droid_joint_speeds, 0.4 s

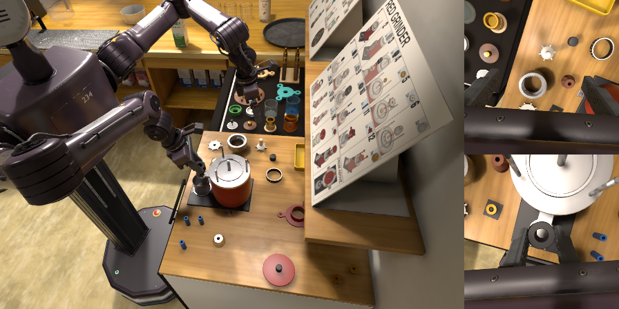R joints 114 5 -104 112 -64 -3 -16, 400 101 149, 30 21 -93, 57 -82 0, 33. L joints 134 61 -129 104 -82 10 -22, 491 367 197, 15 9 -98, 50 -87 0, 110. Torso joints 774. Base. Camera 777 -353 856, -32 57 -76, 91 41 -7

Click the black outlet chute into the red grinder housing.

[-0.03, -0.01, -0.03, 0.00, 0.02, -0.04, 0.00, 1.00, 0.00, 0.00, 0.00, 0.00, 0.00, 0.00, 0.00, 0.00, 0.000, 0.000, 0.000, 0.000]
